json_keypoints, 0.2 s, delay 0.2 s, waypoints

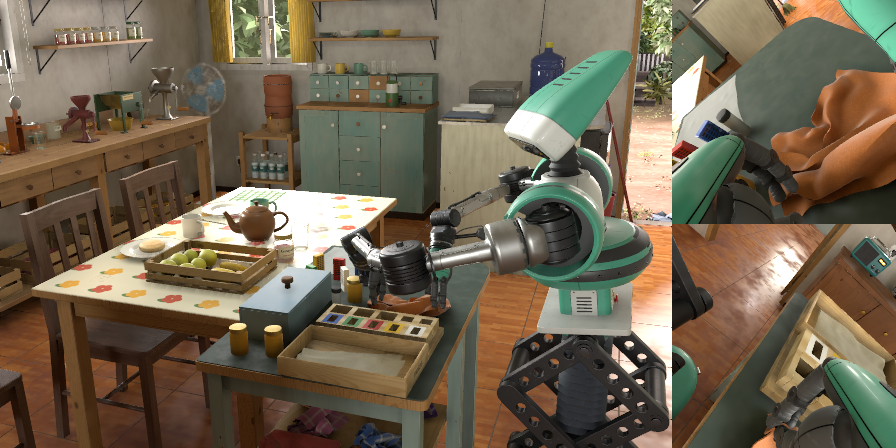R 335 -54 861, 1 -1 -100, -5 100 -1, 0, tips 11 44 122, 23 50 126, 6 60 123, -10 43 56, -22 42 51. L 512 -53 850, -1 0 -100, -3 100 0, 16, tips 15 -31 124, 24 -63 126, 6 -62 125, -10 -40 63, -21 -39 57. Base. Camera -79 1595 1594, 38 -88 -29, -92 -39 -2
{"right": {"points": [333.7, -53.6, 981.2, 335.6, -64.4, 861.3, 334.7, -44.4, 861.1], "thumb": [11.4, 43.7, 122.3], "index": [22.7, 50.4, 125.7], "middle": [5.6, 60.2, 122.8], "ring": [-9.8, 43.0, 55.9], "little": [-22.0, 41.8, 50.9]}, "left": {"points": [512.9, -52.3, 970.0, 511.3, -34.3, 850.0, 512.4, -70.8, 850.0], "thumb": [14.7, -31.1, 124.1], "index": [24.0, -63.0, 125.7], "middle": [6.2, -62.2, 125.5], "ring": [-10.1, -40.2, 63.4], "little": [-21.4, -39.4, 57.3]}, "base": [0.0, 0.0, 0.000]}

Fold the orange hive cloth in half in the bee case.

{"right": {"points": [331.4, -49.2, 995.1, 333.1, -59.9, 875.2, 332.3, -39.9, 875.1], "thumb": [17.6, 59.7, 114.7], "index": [19.5, 36.1, 119.3], "middle": [5.6, 56.2, 121.2], "ring": [-9.9, 43.3, 55.8], "little": [-21.7, 41.9, 50.9]}, "left": {"points": [510.6, -50.5, 974.8, 509.0, -26.5, 854.6, 510.3, -76.8, 855.0], "thumb": [14.6, -23.4, 124.9], "index": [24.2, -69.0, 125.7], "middle": [6.1, -68.8, 125.4], "ring": [-10.1, -40.2, 65.4], "little": [-21.4, -39.5, 58.5]}, "base": [-0.1, -0.5, 0.000]}
